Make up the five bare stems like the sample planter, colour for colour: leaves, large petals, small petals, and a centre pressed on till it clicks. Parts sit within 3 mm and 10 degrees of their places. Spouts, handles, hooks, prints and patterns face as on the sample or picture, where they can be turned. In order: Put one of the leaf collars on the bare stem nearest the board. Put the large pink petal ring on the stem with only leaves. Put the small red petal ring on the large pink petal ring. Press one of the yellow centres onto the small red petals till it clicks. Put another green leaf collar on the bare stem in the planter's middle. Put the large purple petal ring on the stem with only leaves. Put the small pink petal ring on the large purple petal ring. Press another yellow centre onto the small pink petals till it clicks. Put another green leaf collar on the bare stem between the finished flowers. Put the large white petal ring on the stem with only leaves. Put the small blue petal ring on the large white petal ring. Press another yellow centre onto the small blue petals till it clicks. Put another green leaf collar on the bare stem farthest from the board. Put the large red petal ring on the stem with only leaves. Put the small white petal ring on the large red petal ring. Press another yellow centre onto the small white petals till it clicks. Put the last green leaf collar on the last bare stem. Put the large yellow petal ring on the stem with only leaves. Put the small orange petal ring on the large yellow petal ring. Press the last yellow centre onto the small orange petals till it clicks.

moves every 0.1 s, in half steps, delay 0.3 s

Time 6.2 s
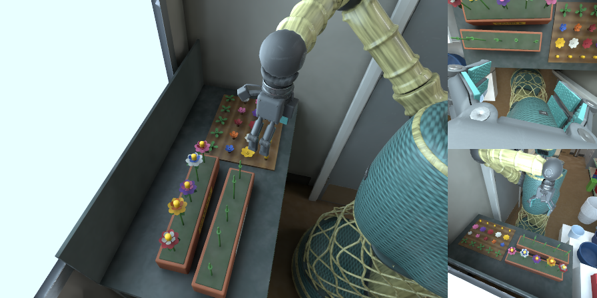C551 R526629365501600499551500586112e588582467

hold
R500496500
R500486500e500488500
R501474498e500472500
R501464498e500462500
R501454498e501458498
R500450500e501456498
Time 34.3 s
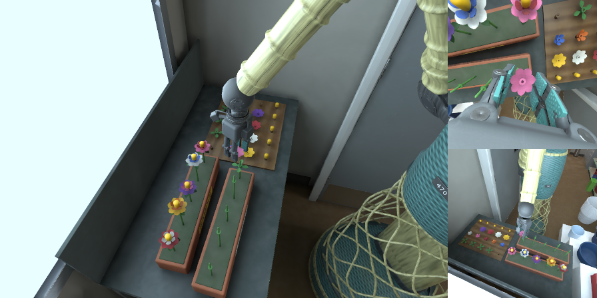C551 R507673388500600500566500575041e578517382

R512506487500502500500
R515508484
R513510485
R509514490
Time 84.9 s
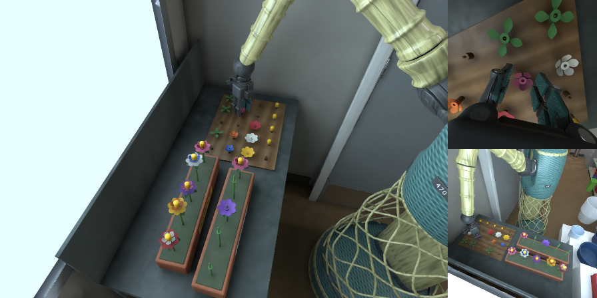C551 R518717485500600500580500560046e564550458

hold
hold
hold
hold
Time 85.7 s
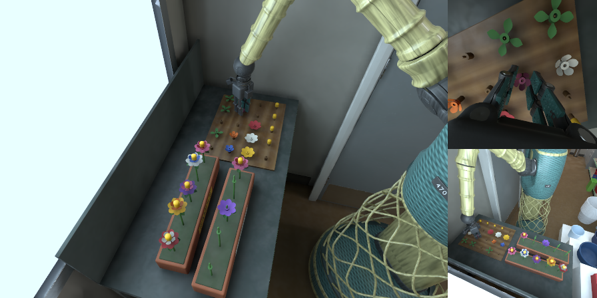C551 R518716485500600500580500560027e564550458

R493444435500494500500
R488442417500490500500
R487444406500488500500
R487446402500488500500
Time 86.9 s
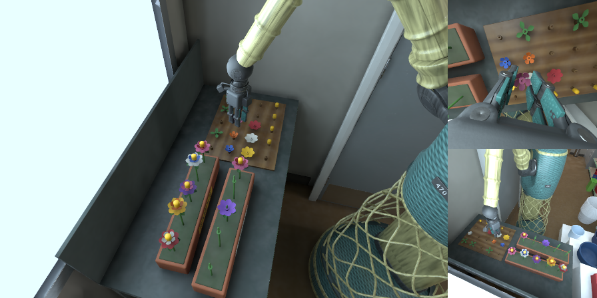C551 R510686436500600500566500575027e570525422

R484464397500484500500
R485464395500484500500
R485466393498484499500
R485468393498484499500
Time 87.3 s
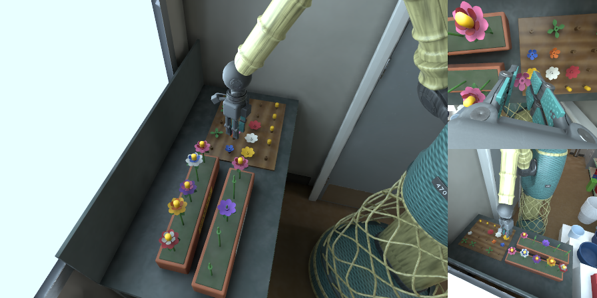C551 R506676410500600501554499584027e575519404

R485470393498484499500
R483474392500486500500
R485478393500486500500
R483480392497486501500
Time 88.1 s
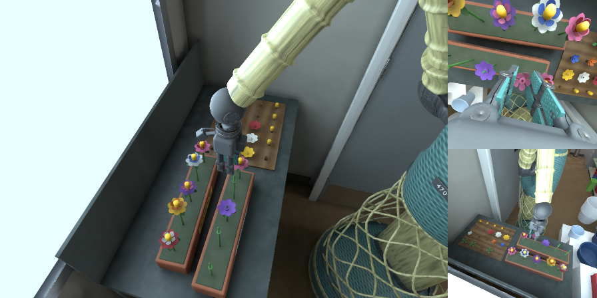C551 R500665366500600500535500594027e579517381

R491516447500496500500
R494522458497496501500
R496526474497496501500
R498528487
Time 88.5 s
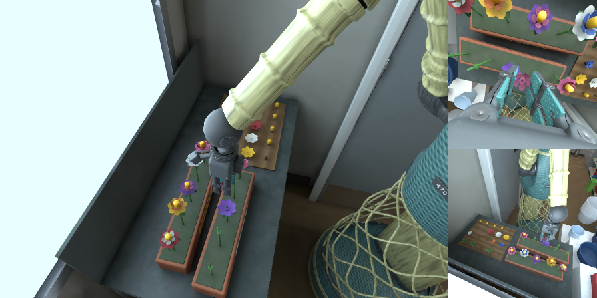C551 R497667348501600501530499596027e577521369

R500518494
hold
hold
hold
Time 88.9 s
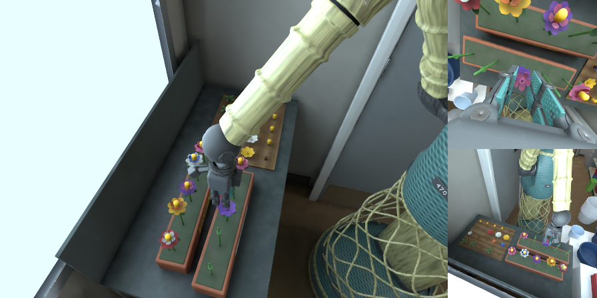C551 R496672344500600500528500596027e574524367

hold
hold
R500500500
hold
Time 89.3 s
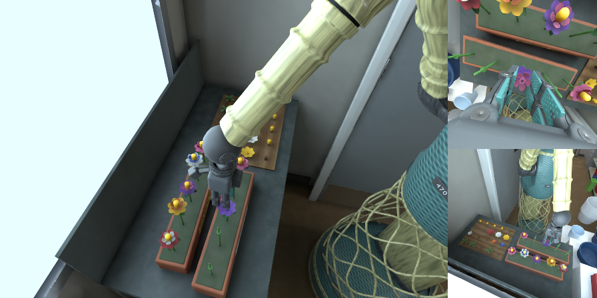C551 R497672344500600500528500596027e574524367

R499500502
hold
R502500501
hold
R503502499
R508504496500498500500
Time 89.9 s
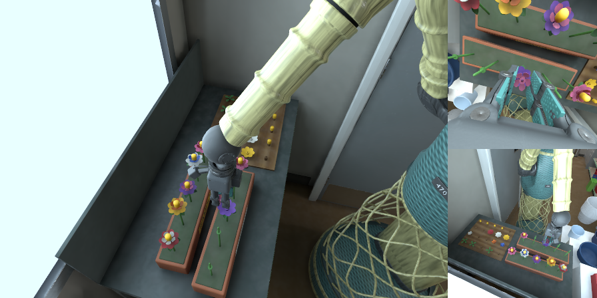C551 R496672344500600500528500596027e574524368

R512508495
R512510495500498500500
R510512495
R506514495
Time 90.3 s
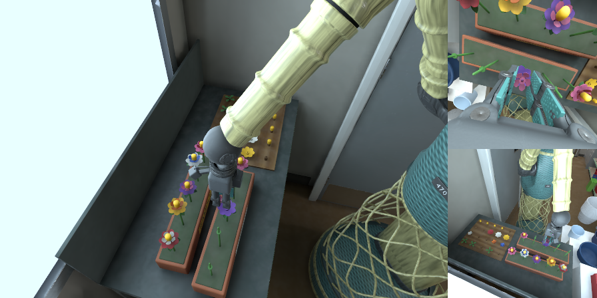C551 R498673344500600500527500596027e574524367

R503518499
R502522501
R502518501
hold
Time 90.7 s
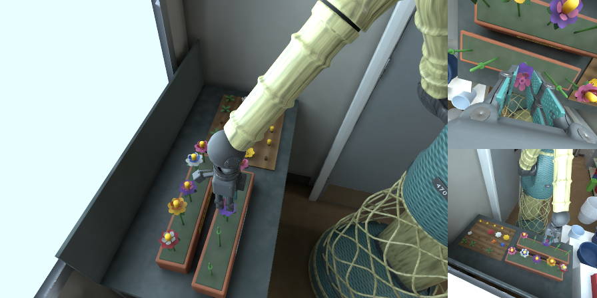C551 R499675343500600500527500596027e573525366

hold
hold
R500500500
hold
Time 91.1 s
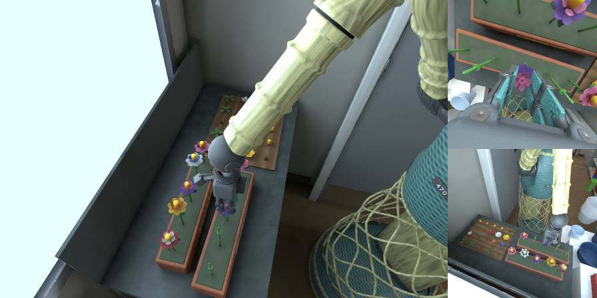C551 R499679343500600500527500596027e571526366

R500506500
R500514500
R500514500
R500510500502500501510
R503504499502500501505
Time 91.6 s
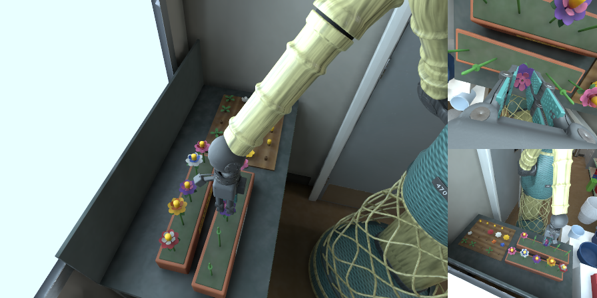C551 R499680343500600500527500596027e571527366

hold
R500500500
R499500502500500500514
R500500500
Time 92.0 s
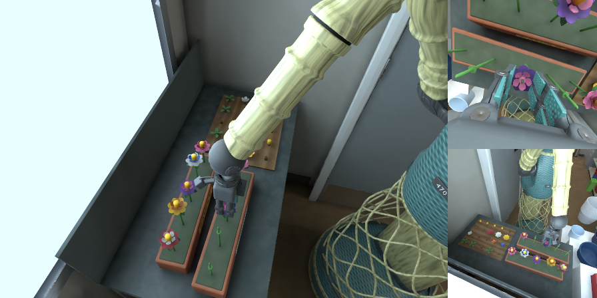C551 R500682343500600501527500596032e570528364

hold
hold
hold
hold
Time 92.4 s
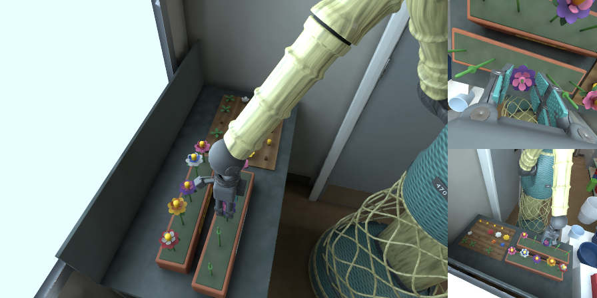C551 R499682343500600500527500596046e570528364

R500484500
R501466503e515480519
R508442513e528464530
R514426528498500499481e544454533
R526434550e545452543
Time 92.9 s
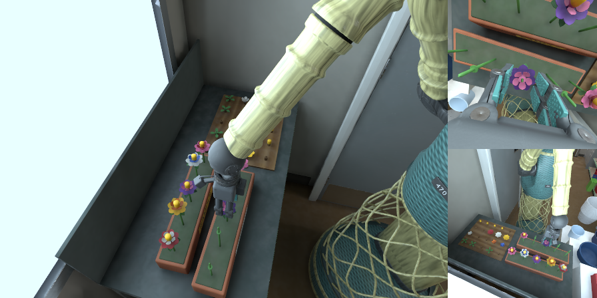C551 R499679343500600501527499596046e571527365

R536456572e540458554
R541482590e532466558
R544500600e523476560
R547514598e515482559
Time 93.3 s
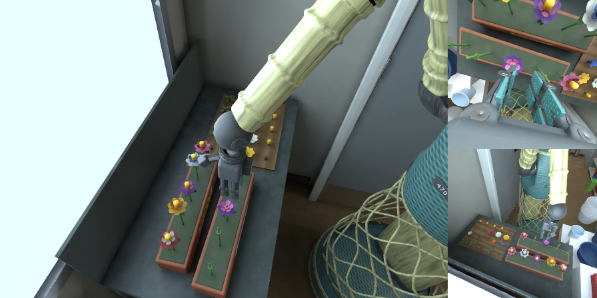C551 R504666351500600500526500596027e579518372

R547522596e507488557
R546530596e502494553
R545536598e496498553
R546538596e494502555
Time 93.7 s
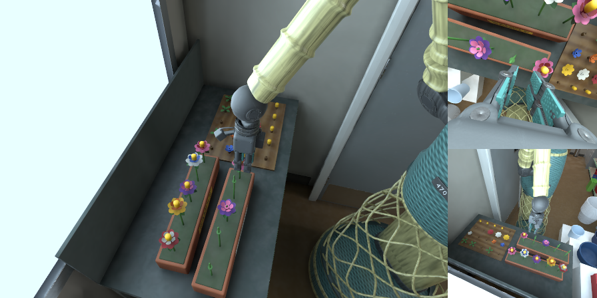C551 R514666373500600499526501596027e585512386

R544540593e492506552
R546544594503502499500e488512553
R543546591e483514553
R542548588e480518552
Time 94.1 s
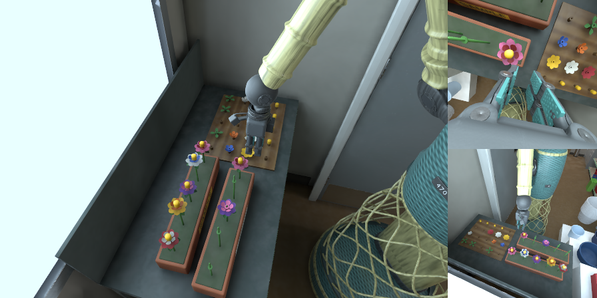C551 R524674394500600499526501596027e584511399

R542552586502500501500e476522551
R541556584e471528552
R536556578e469532551
R531556568e469536545
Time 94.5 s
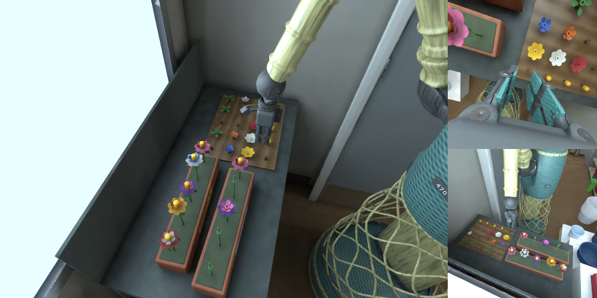C551 R535686416500600499527501596027e580516416

R528556557e465538537
R520552542e464538529
R515550532e462540522
R509544519e465536512
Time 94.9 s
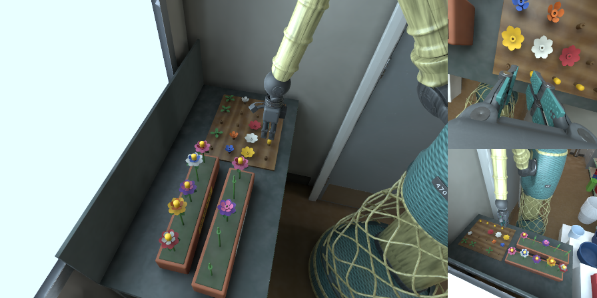C551 R542699432500600499527501596027e573524428

R504534508e471530506
R502518501e485516502
R502504501e496506499
Re499500497
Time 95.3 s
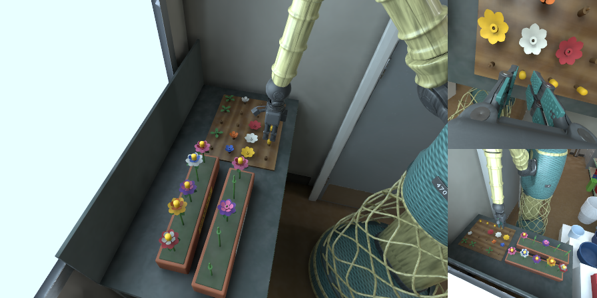C551 R545709437500600500527500596027e566532432

hold
hold
R501514498
R501528496
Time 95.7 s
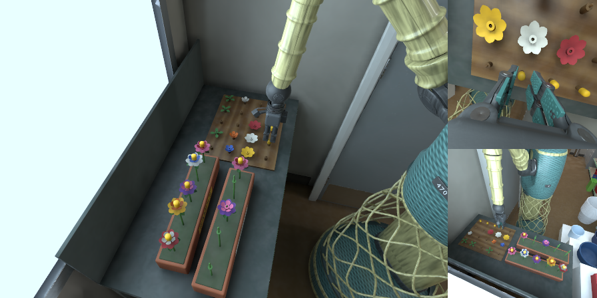C551 R545709437500600500527500596027e565533432

R501530496
R501526498
hold
R502502501
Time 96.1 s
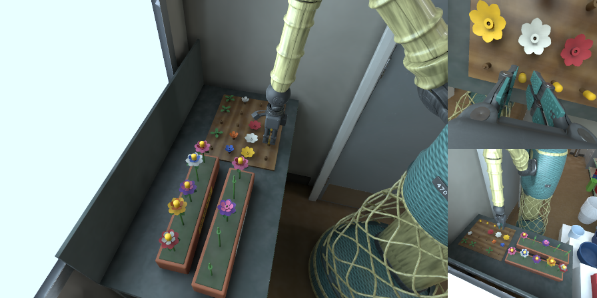C551 R545713436500600500527500596027e563535432

R502500501500500500472
R501500498
hold
hold
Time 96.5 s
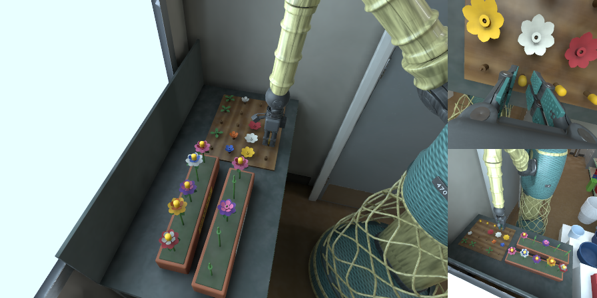C551 R545716437500600500527500596027e560538432

hold
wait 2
R500490500
R499476497
R497454489
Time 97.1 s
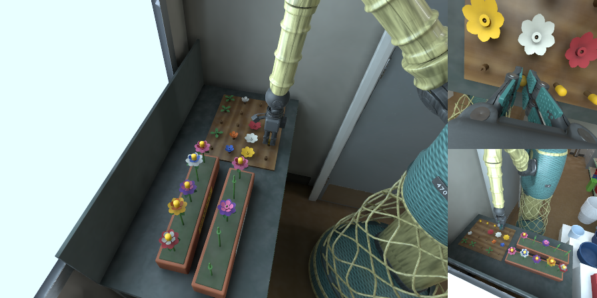C551 R545716436500600500527500596012e560538432

R492434479
R481422461e553440464
R472420443e552440453
R467426431e546448445
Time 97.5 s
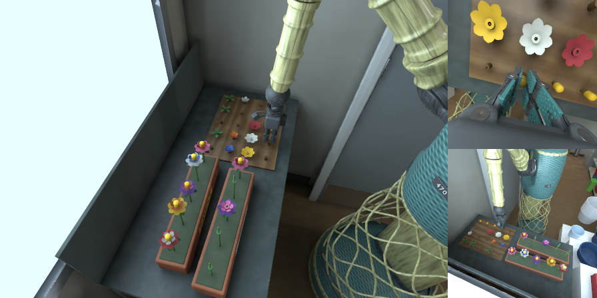C551 R545711436500600500527500596012e564534431

R465432424e540456445
R462436421e536464446
R460440419e533470449
R459446416e526476451
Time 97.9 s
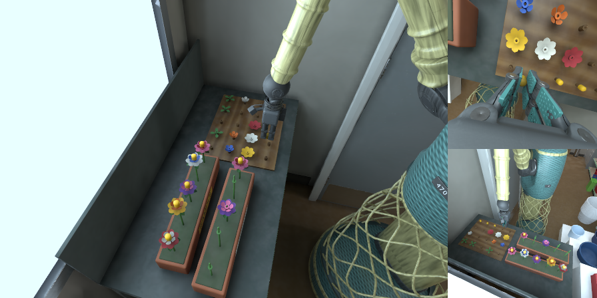C551 R539694424500600501527499596012e575521420

R458448414e522480450
R456452413e517486451
R456456411e513490452
R455458410e509494450
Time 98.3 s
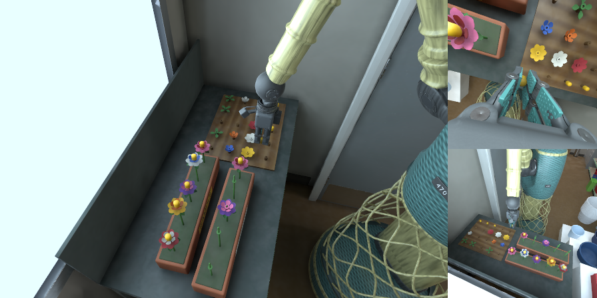C551 R530681406500600501527499596012e582514407

R455462410e505498451
R453466408e501504450
R453470408e496508451
R455478409e493512450
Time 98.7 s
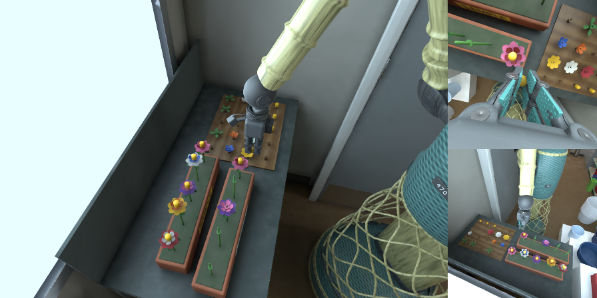C551 R520671387500600501527499596012e585511395

R456484411e486516450
R458492418e483518455
R464500428e481520461
R470510441e480522464
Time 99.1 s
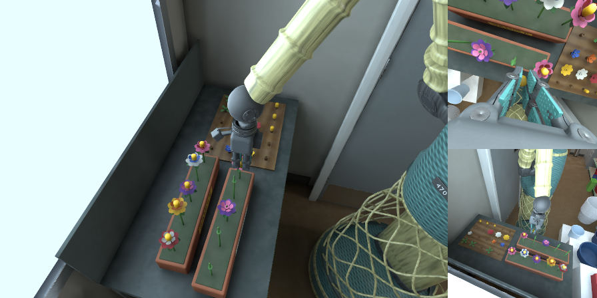C551 R510664367501600501527499596012e584513382

R476516451499500502500e480522471
R482526463
R487530473
R492530485
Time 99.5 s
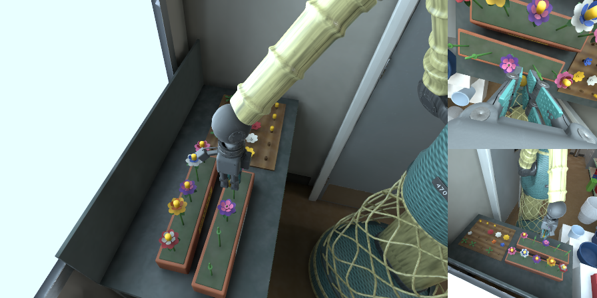C551 R501664351501600500527499596012e580517373

R495524494
R501512498
hold
hold
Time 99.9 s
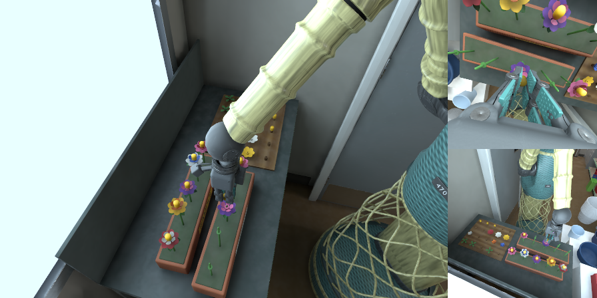C551 R498671344500600501527499596012e575523368

R500500500
hold
R503502499
R506506495
